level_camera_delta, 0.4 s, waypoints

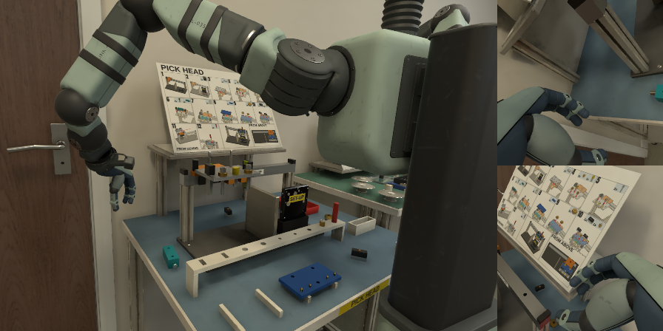R 229 12 1017, -33 81 -47, -82 0 57, 29, tips 12 18 105, 20 60 105, 5 61 105, -8 34 55. L -296 249 658, 0 100 -1, -9 -1 -100, 40, tips 12 -12 104, 20 -65 105, 6 -66 105, -9 -34 55. Base. Camera 401, 1 21 98, 100 -5 0

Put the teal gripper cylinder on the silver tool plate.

R501497493501500500501t500500499m500500500r500500500 L501498495501500500499t500500500i500500500r500500500 B402502577
